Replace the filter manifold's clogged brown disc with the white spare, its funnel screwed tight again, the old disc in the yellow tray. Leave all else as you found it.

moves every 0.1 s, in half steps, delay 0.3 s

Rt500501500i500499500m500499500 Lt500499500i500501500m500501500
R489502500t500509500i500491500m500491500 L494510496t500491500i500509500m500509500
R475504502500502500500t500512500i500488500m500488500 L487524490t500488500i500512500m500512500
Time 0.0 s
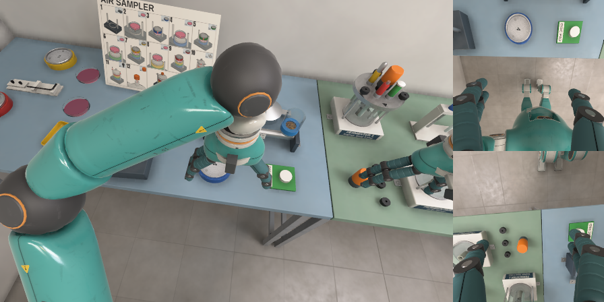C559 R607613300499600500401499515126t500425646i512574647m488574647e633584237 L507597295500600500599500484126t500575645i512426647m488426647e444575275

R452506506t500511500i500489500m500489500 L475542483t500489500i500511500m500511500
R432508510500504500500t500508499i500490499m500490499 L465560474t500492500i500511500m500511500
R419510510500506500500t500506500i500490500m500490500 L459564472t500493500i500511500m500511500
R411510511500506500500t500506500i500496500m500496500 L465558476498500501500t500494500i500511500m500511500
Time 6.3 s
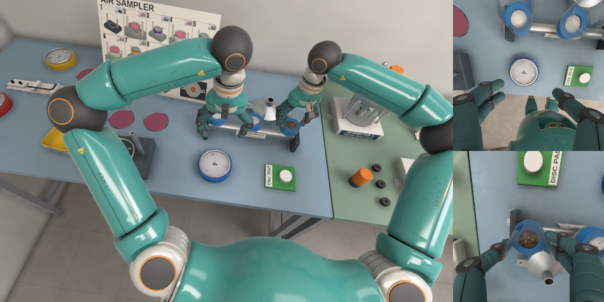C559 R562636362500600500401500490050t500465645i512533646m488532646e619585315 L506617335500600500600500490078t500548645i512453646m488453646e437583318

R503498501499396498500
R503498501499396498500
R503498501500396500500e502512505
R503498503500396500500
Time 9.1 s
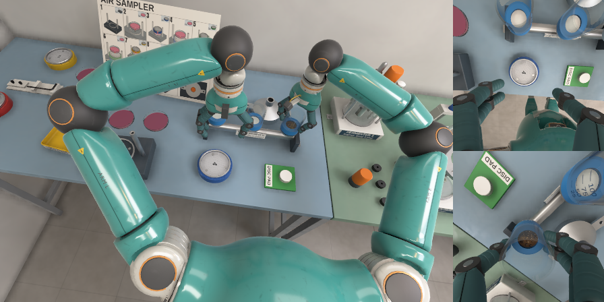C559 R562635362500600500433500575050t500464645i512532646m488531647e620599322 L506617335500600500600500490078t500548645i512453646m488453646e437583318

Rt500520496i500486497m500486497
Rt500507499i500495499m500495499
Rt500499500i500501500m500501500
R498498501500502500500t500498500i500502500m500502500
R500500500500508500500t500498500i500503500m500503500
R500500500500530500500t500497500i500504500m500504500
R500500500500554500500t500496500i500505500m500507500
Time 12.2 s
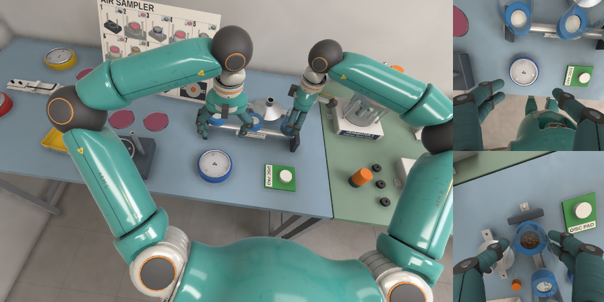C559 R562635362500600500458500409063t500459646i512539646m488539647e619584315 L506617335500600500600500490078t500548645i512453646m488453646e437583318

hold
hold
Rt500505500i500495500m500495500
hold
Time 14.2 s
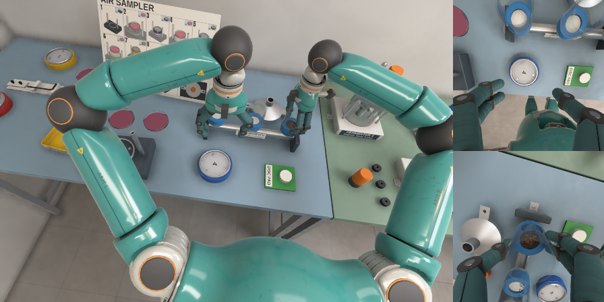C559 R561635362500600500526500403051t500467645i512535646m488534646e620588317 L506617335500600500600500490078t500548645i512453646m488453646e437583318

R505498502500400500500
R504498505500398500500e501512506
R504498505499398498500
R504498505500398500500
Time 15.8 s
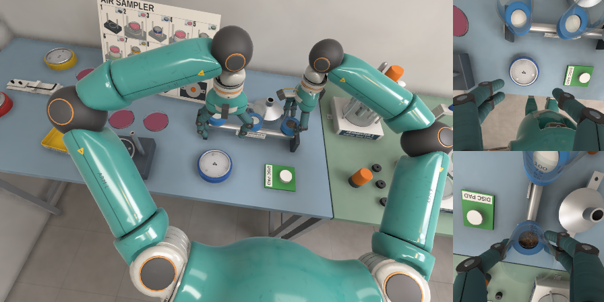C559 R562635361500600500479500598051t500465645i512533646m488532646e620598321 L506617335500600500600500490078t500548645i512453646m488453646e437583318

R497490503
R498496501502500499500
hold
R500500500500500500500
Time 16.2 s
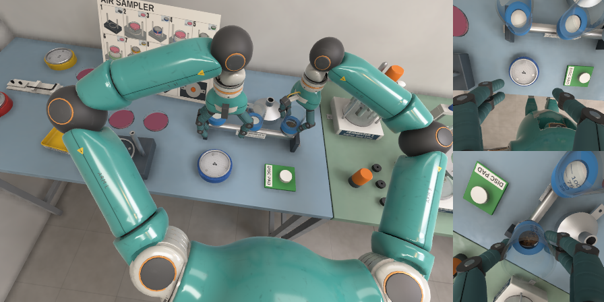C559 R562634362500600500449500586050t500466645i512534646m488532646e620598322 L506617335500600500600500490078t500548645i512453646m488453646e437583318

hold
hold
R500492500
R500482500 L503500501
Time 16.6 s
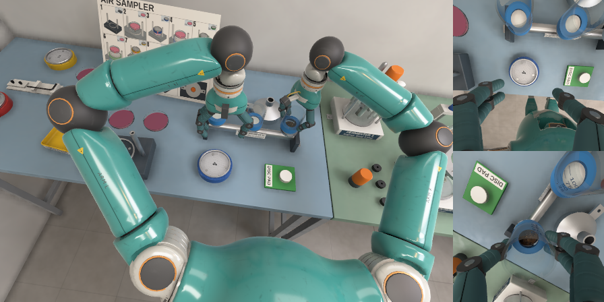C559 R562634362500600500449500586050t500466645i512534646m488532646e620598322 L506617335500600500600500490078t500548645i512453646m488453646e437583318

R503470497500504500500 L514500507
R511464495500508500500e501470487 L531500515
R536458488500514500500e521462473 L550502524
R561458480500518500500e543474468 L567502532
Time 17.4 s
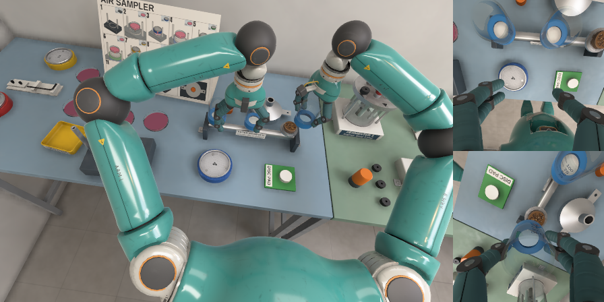C559 R571622358500600500459500591050t500466645i512534646m488532646e624591317 L518617341500600500600500490078t500548645i512453646m488453646e447582323

R597484466499522498500e562504448 L583502540
R595484467499522498500e557506446 L583504540
R595482467500522500500e553502442 L583506540
R592484470500522500500e546492436 L578510538
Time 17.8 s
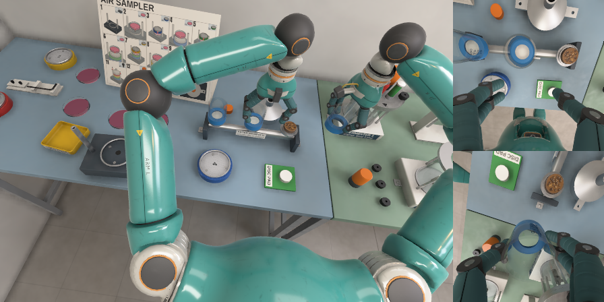C559 R593618351500600500476500597050t500466645i512534646m488532646e640591306 L537617350500600499600500490078t500548645i512453646m488453646e467580328

R580486473500520500500e535488441 L567512532
R563488479499514498500e523488453 L551512526
R542492486499510498500e513492470 L531510517
R523496492500506500500e507494482 L517506510
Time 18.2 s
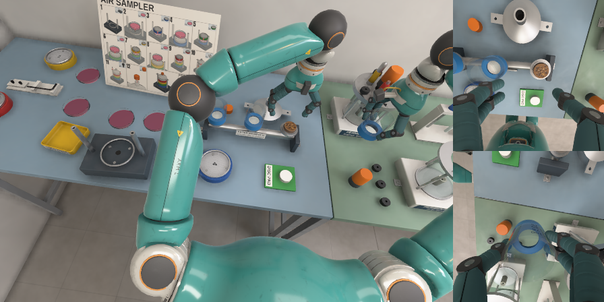C559 R613615344500600501492499600050t500466645i512534646m488532646e652591293 L555619358500600499600500490078t500548645i512453646m488453646e488582329

R509498496 L509502505
L505500502
R500500500 L501500502
hold
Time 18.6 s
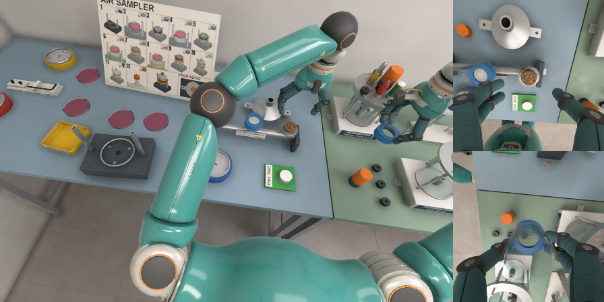C559 R621614341500600500498500600050t500466645i512534646m488532646e655590285 L561620362500600500600500490078t500548645i512453646m488453646e498585328

hold
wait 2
L499516498t500494500i500505500m500505500
L498534496
L498550495i500505500m500505500
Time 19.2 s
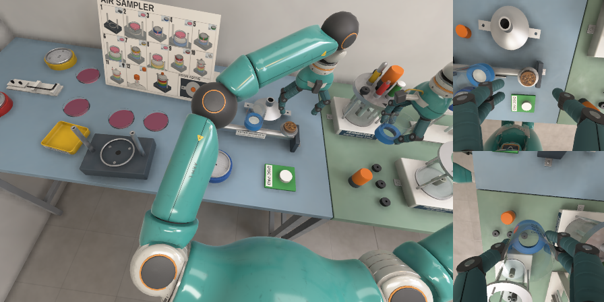C559 R621614341500600500498500600050t500466645i512534646m488532646e655589285 L562621362500600500600500490078t500548645i512453646m488453646e499585328

L498558495t500495500i500505500m500505500
L499556498t500495500i500505500m500505500
L500544500t500495500i500505500m500505500
L500532500t500495500i500505500m500505500
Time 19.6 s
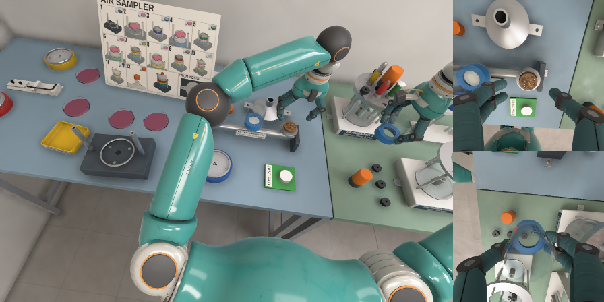C559 R621614341500600500498500600050t500466645i512534646m488532646e655589285 L561629361500600500600500490067t500542645i512458646m488458646e496587330

L499522498t500495500i500505500m500505500
L499512498t500495500i500505500m500505500
L500506500t500495500i500505500m500505500
Lt500495500i500505500m500505500
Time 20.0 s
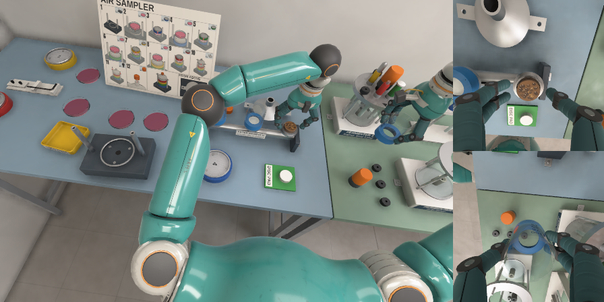C559 R621614341500600500498500600050t500466645i512534646m488532646e655589285 L561638361500600500600500490056t500536645i512464647m488464647e493592333

Lt500495500i500505500m500505500
Lt500501500i500505500m500505500
Lt500501500i500505500m500505500
Li500505500m500505500
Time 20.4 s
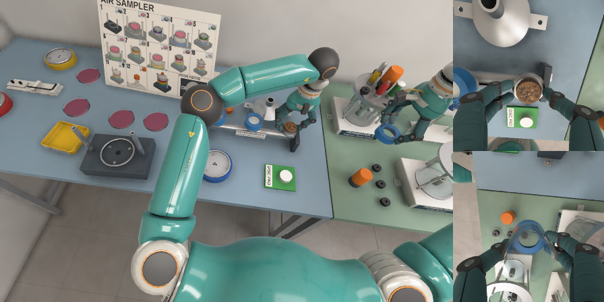C559 R621614341500600500498500600050t500466645i512534646m488532646e655589285 L561639361500600500600500490045t500531645i512469647m488469647e492592334

Lt500496500i500501500m500501500
Lt500493499i500502499m500502499
hold
Lt500493499i500504499m500504499
L500498500t500495499i500504499m500504499
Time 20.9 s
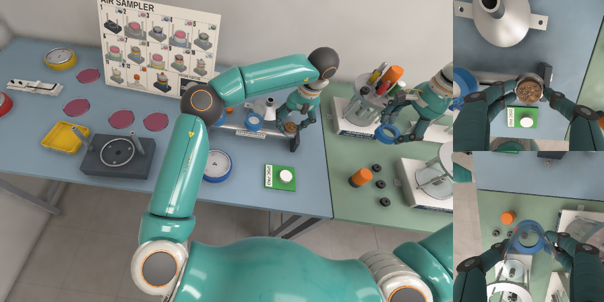C559 R621614341500600500498500600050t500466645i512534646m488532646e655589285 L561639361500600500600500491042t500532645i512473647m488473647e492592334

L500496500i500505499m500504499
L500496500t500495499m500504499
L500494500t500494499i500504500m500505500
L500490500i500505499
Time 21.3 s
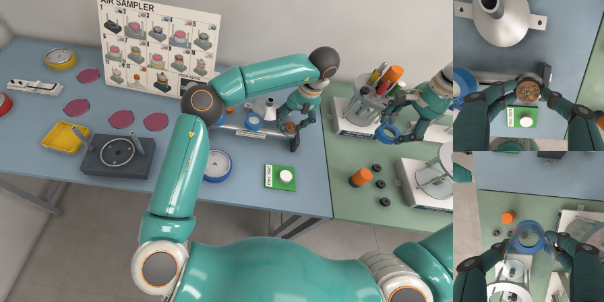C559 R621614341500600500498500600050t500466645i512534646m488532646e655589285 L561639361500600500600500490037t500527645i512474646m488474646e493592334

L500484500t500493498i500506499m500506499
L500472500t500491498i500507499m500508498
L498458501t500490497i500508498m500508498
L491436504i500508498m500509498
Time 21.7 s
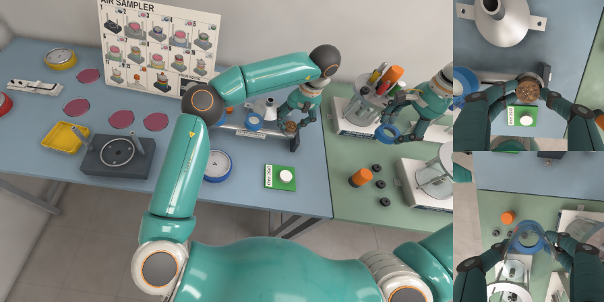C559 R621614341500600500498500600050t500466645i512534646m488532646e655589285 L561637361500600500600500490034t500526645i512476646m488475646e493592333

L480420509
L452430519
L424450531
L405472538e432486504
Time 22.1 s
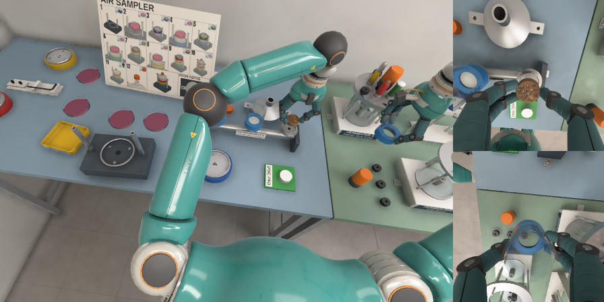C559 R621614341500600500498500600050t500466645i512534646m488532646e655589285 L561628361500600500600500490033t500526645i512476646m488476646e495588331

L398490536e422492506
L395498535
L397500535
L396500533
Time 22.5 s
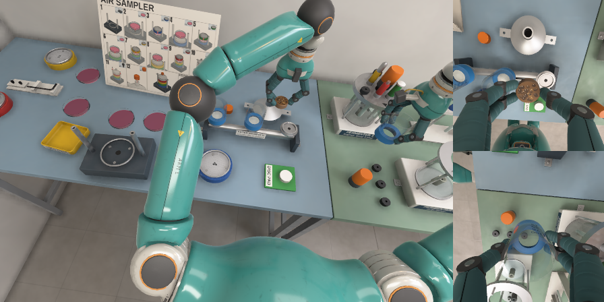C559 R621614341500600500498500600050t500466645i512534646m488532646e655589285 L546616367500600500600500491032t500526645i512476646m488476646e486584330

L395500529
L394500523
L394500518
L394502516
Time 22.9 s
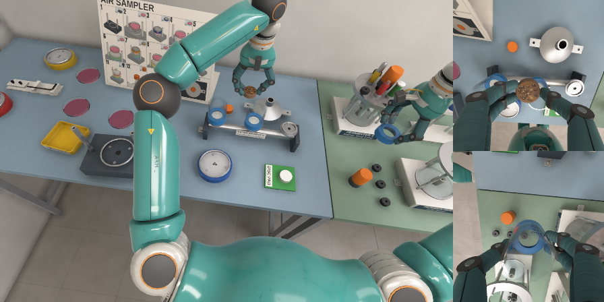C559 R621614341500600500498500600050t500466645i512534646m488532646e655589285 L523616375500600500600500490032t500526645i512476646m488476646e468585331

L393502515e436506480
L391504511e437506477
L394508508e439510477
L393514501
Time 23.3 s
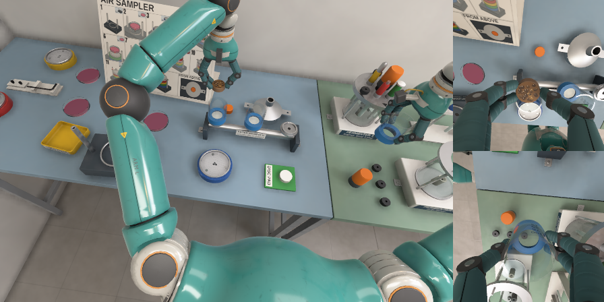C559 R621614341500600500498500600050t500466645i512534646m488532646e655589285 L499616380500600500600500490032t500526645i512476646m488476646e453587329

L393516495
L394518488
L394520483
L395518481
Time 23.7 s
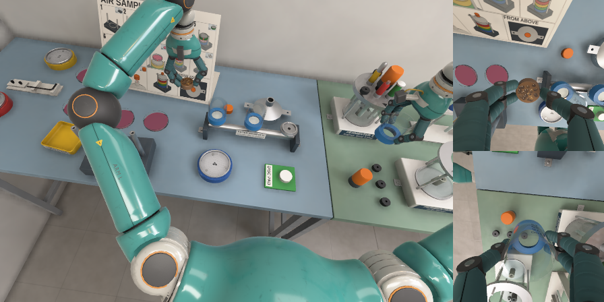C559 R621614341500600500498500600050t500466645i512534646m488532646e655589285 L475618382500600500600500490032t500526645i512476646m488476646e438590324

L395518481
L397518480
L396518478e458514460
L398518471e459510452
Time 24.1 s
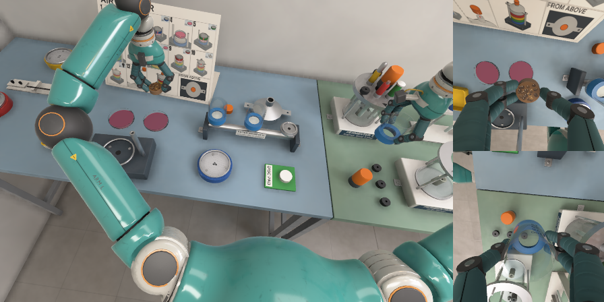C559 R621614341500600500498500600050t500466645i512534646m488532646e655589285 L451622379500600500600500490032t500526645i512476646m488476646e424595316

L400518466
L402516460
L403516458
L404518455
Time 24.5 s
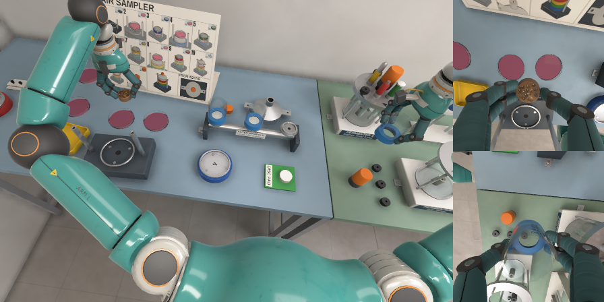C559 R621614341500600500498500600050t500466645i512534646m488532646e655589285 L428626373500600500600500490032t500526645i512476646m488476646e414598306

L404518455
L404518455
L408518455
L425520463
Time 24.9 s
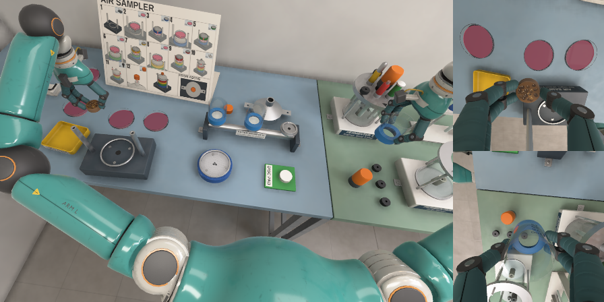C559 R621614341500600500498500600050t500466645i512534646m488532646e655590285 L406630364500600500600500490032t500526645i512476646m488476646e407603296

L445522474
L468522486
L484518494
L495510498
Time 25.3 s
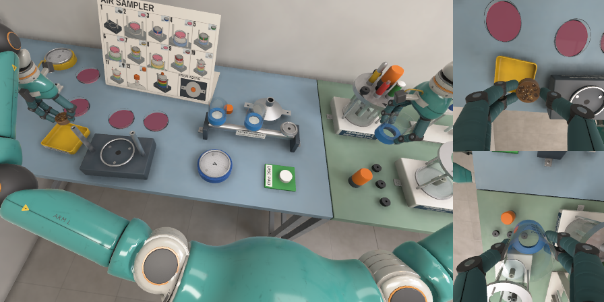C559 R621613341500600500498500600050t500466645i512534646m488532646e655590285 L386635355500600500600500490032t500526645i512476646m488476646e402606288

L500504500
hold
hold
L500500500
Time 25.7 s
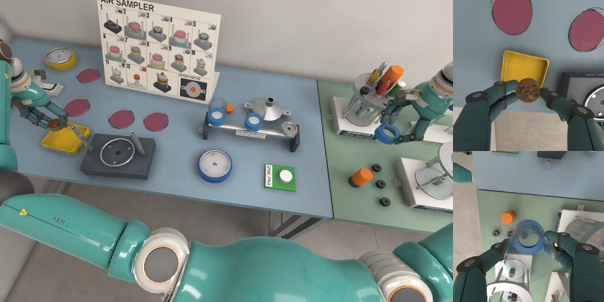C559 R621614341500600500498500600050t500466645i512534646m488532646e655590285 L382638353500600500600500490032t500526645i512476646m488476646e401607286

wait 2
L493514505
L487532510
L485550511
L487558510
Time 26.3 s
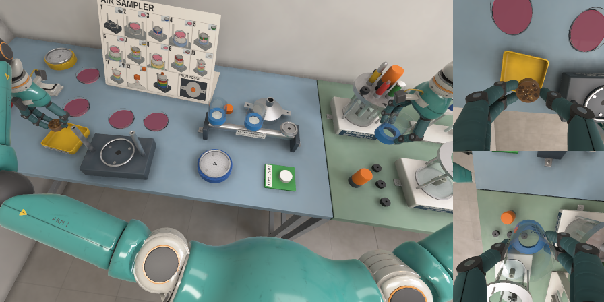C559 R621614341500600500498500600050t500466645i512534646m488532646e655590285 L382639353500600500600500490032t500526645i512476646m488476646e401607286

L492554506
L498544501
L500532500
L500522500
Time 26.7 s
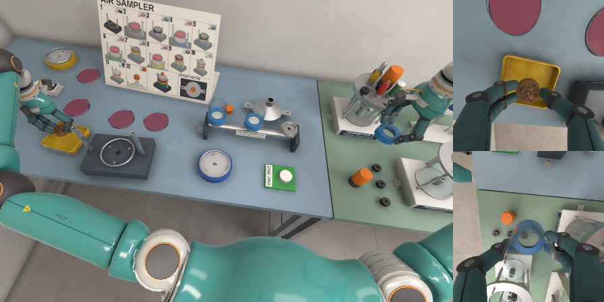C559 R621614341500600500498500600050t500466645i512534646m488532646e655590285 L379649356500600500600500490032t500526645i512476646m488476646e401608286

L500512500
L500506500
hold
hold
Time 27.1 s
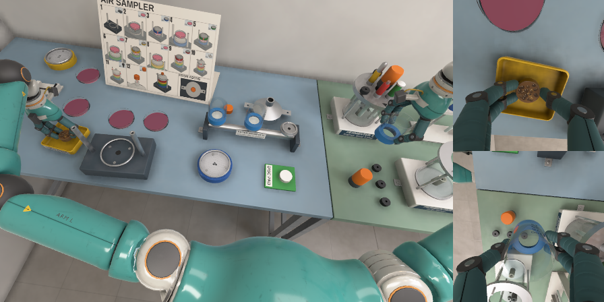C559 R621614341500600500498500600050t500466645i512534646m488532646e655590285 L379657356500600500600500490032t500526645i512476646m488476646e400609285

hold
Lt500495499i500504499m500505499
L500498500t500501500i500501500m500501500
Lt500502500i500498500m500498500
L500498500t500502500i500497500m500497500
L500492500t500503500i500496500m500496500
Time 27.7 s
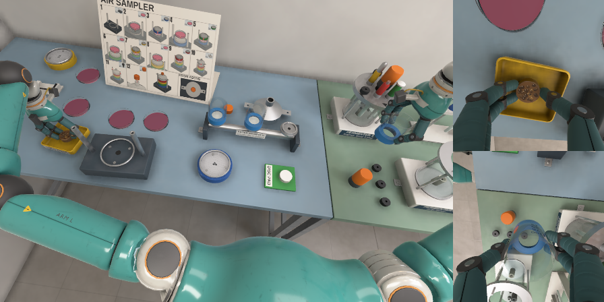C559 R621614341500600500498500600050t500466645i512534646m488532646e655590285 L379657356500600500600500490033t500526645i512476646m488476647e400609285

L500484500t500505500i500494500m500494500
L500472500t500504500
L501458502i500496500
L504438505
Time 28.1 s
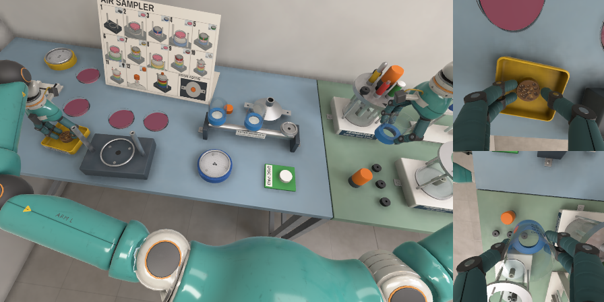C559 R621614341500600500498500600050t500466645i512534646m488532646e655590285 L379656356500600500600500490038t500529645i512474646m488473647e400609285

L512420508
L534422522
L558434538e526472543
L576454549
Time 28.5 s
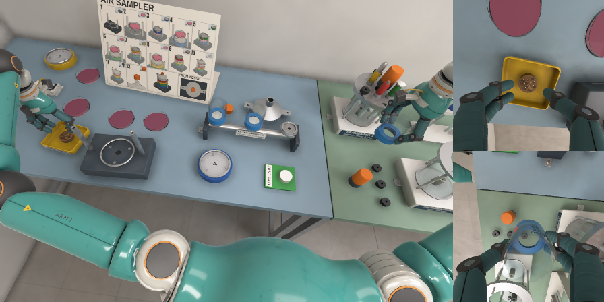C559 R621614341500600500498500600050t500466645i512534646m488532646e655590285 L379647356500600500600500490047t500532645i512469647m488469647e401608287

L588470551
L596482543
L599480531
L602480514
